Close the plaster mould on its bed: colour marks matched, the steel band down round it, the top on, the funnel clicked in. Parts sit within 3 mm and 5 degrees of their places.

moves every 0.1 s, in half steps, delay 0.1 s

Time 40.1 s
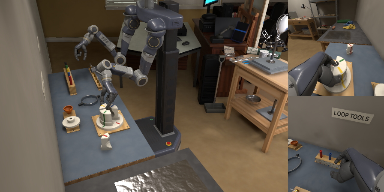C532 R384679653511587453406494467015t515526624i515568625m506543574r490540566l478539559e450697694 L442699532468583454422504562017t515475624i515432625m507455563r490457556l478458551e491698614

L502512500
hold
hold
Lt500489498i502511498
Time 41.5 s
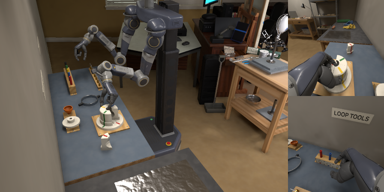C532 R384679653511587453406494467015t515526624i515568625m506543574r490540566l478539559e450697694 L442700532468583454422504562024t515480624i515426625m507456568r490458559l478459553e491698614

L505454468502494498500m500500505r500500504l500500503
L509452438504492496500r500500502l500500502
L512468416506492496500r500500502
L514484405506492496500r500500502
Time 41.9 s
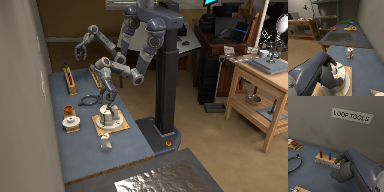C532 R384679653511587453406494467015t515526624i515568625m506543574r490540566l478539559e450697694 L443690523471584455419504559029t515484624i515423625m507457574r490459564l478460558e478692609

L517496401504490496500r500500502l501500501
L517504403504490496500r500501501
L515510403506492496500r500501501
L514514405504492496500l500501501
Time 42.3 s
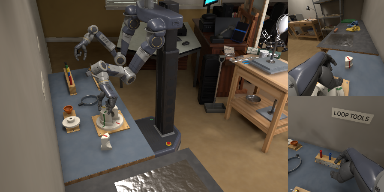C532 R384679653511587453406494467015t515526624i515568625m506543574r490540566l478539559e450697694 L447690501477588457416504554029t515484624i515422625m507457574r490459566l479460559e467684596

L514520409504492496500
L512524414504492498500e481460439
L509524432504492498500
L506522454
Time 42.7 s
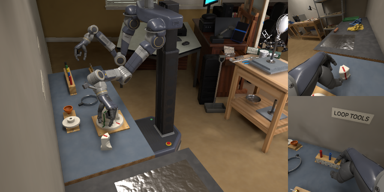C532 R384679653511587453406494467015t515526624i515568625m506543574r490540566l478539559e450697694 L450694483481590460413504549029t515484624i515422625m507457574r490460566l478461560e464677586

L505518476500498500500
L502512490500498500500
hold
hold
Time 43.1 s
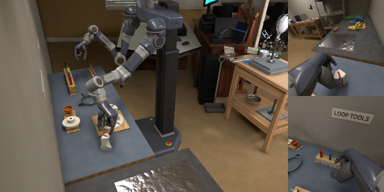C532 R384679653511588453406494467015t515526624i515568625m506543574r490540566l478539559e450697694 L450698476483590461412504547029t515484624i515422625m507457574r490460566l478461560e464674580

hold
L502512502
L502524502
L502528502
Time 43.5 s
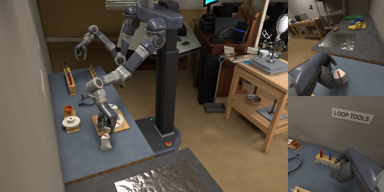C532 R384679653511588453406494467015t515526624i515568625m506543574r490540566l478539559e450697694 L450701476483590461412504547029t515484624i515422625m507457574r490460566l478461560e465675580

L502526502t500496500i500504500
L502520502t500497500i500503500
L502512502t501492499i501508499m500500498r500500498l501499498
Lt500499500i500501500m499500500r499500500l501500500
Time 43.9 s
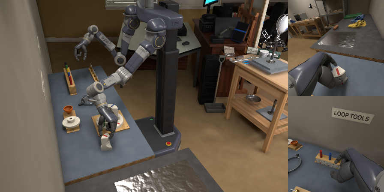C532 R384679653511588453406494467015t515526624i515568625m506543574r490540566l478539559e450697694 L450706476483590461412504547025t515481624i515425625m507457574r490460566l478461560e466677581

Lt501494499i501506499m500500499r500500499l500500499
Lt501492499i501508499m500500497r500500497l500500498
Lt501487498i501513498l501500497
Lt500488498i501512498m500500497r500500497l501499497
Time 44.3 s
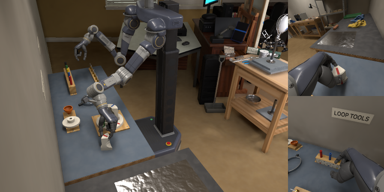C532 R384679653511588453406494467015t515526624i515568625m506543574r490540566l478539559e450697694 L451706476483590461412504547017t516476623i516431625m506457571r490460564l479461557e466677581

Lm500500497r500500497l501499498
Lt501485497i502514497m500500497l500500498
Lm500500497r500500497l500500498
Lm500500497l500500498
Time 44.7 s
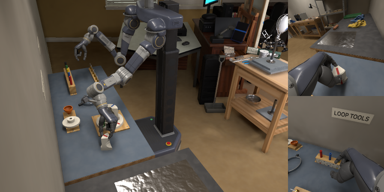C532 R384679653511588453406494467015t515526624i515568625m506543574r490540566l478539559e450697694 L450706476483590461412504547016t515475624i516432625m506457567r490460560l479460555e466677581

Li501515496m500500497r500499497l500499498
hold
Lm500499498l500499498
L502492502500502500500
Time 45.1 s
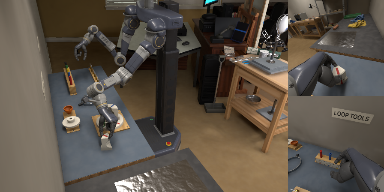C532 R384679653511588453406494467015t515526624i515568625m506543574r490540566l478539559e450697694 L450706476483590461412504547016t515475624i515432625m507457564r490459557l478459552e466677581

L502486502500506500500m500499499r500499499l500499499
L506482504500514500500
L510482508500524500500
L514482511500532500500r499499499
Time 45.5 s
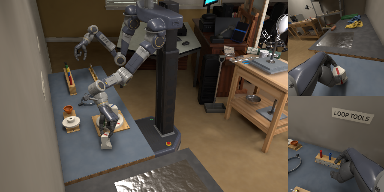C532 R384679653511588453406494467015t515526624i515568625m506543574r490540566l478539559e450697694 L451704477480591462416504553017t515475624i515432625m506455563r490458557l478458551e466678582

L515484513500536500500
L517486513498538500500
L517488515498538500500
L517488515500536500500
